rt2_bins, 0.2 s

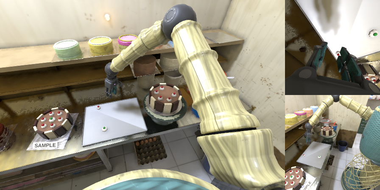R 870 -25 996, 15 17 -97, -66 75 3, 41. Base. Camera 129 -27 1641, 69 -24 -69, -32 -95 0

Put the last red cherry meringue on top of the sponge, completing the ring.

0 138 157 106 127 128 130 161 128 128 128
